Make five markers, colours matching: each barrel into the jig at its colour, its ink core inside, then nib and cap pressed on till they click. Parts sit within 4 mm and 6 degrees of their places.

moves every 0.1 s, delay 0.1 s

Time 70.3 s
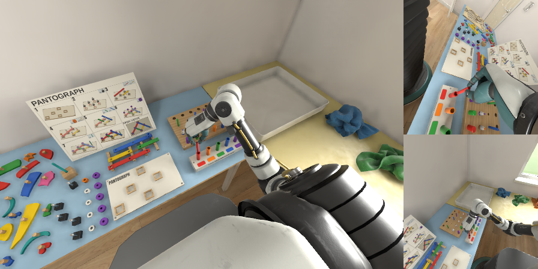C555 R498629333500600500403500477000t515537624i516557626m507544566r490542559l478541554e562621288 E471554

hold
hold
hold
R500499499
R501502498
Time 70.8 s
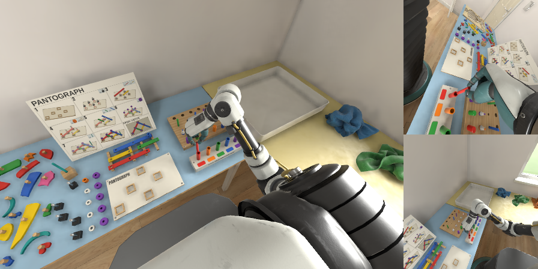C555 R498629333500600500403500477000t515537624i516557626m507544566r490542559l478541554e561621288 E471554

R501504497
R501504498
R500504499
R499504499
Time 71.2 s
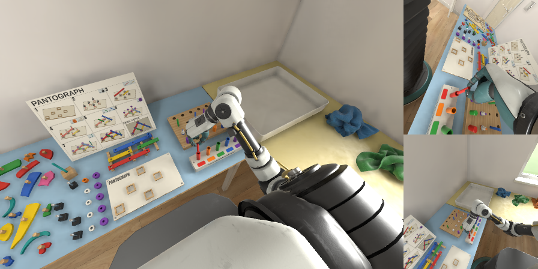C555 R499631333500600500403500477000t515537624i516557626m507544566r490542559l478541554e562622286 E471554

R499504499
R499503499
R499501499
hold
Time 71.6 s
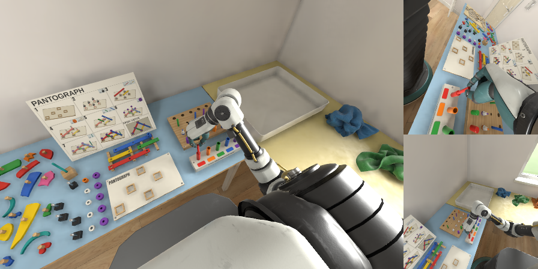C555 R499633332500600500403500477000t515537624i516557626m507544566r490542559l478541554e562622285 E471554

hold
R500509500499500502500
R501520501498500504500
R502527501499500503500
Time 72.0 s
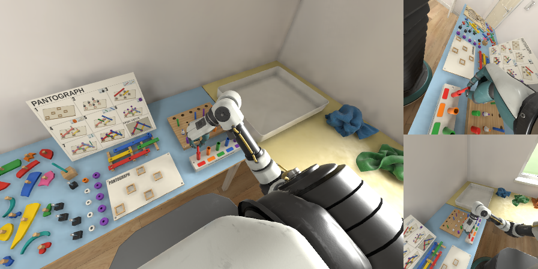C555 R499636333498600499403498477000t515537624i516557626m507544566r490542559l478541554e563622284 E471554

R500526500t501505499i500495499
R499519499t500502500i500498500
R499508499t500499500i500501500
R499502499t500497500i500503500
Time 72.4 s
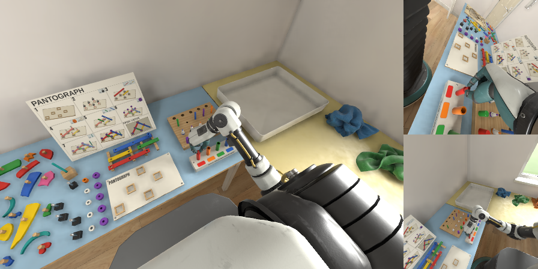C555 R499646333496600498403496477000t515536625i516558626m507544566r490542559l478541554e563624279 E471554

Rt500501499i500499499
R500494501500501500500t500499500i500501500
R501490505500503500500t500495500i499505500m500500502r500500502l500500502
R503489518500507500500t500494500i499506500r500498503l500500503
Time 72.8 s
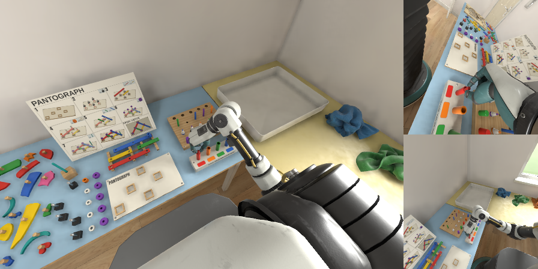C555 R500645333496600499403496478002t515535624i516559626m507544566r490542559l478541554e564624279 E471554

R507491532500512499500i499504500m500500502r500498504
R509493544500515499500m500500502
R510496549500517499500m500500502r500500502l500500502
R511498551500517499500m500500502r500500502
